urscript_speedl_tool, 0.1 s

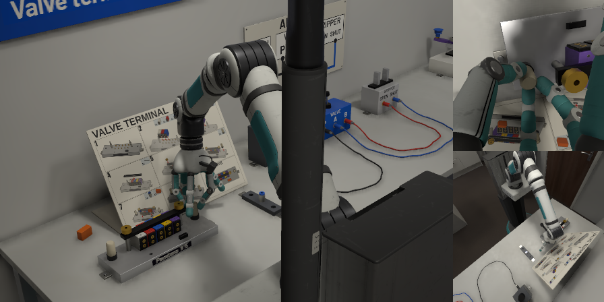R -115 864 1419, -1 97 -24, -94 8 33, 18, tips 0 -17 147, 108 -35 133, 10 14 148, -10 14 147, -112 -36 130. Base. Camera 935, -2 45 89, 100 3 0

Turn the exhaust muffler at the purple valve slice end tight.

speedl(in_tool([0.000, 0.000, 0.000, 0.00, 0.00, 0.00]), a=5)
rq_move(250)
set_thumb([0.000, 0.016, -0.016])
set_index([-0.019, 0.008, 0.018])
set_middle([-0.026, -0.031, -0.012])
set_ring([0.025, -0.031, -0.012])
set_little([0.029, 0.002, 0.023])
set_base([0.000, 0.000, 0.00])
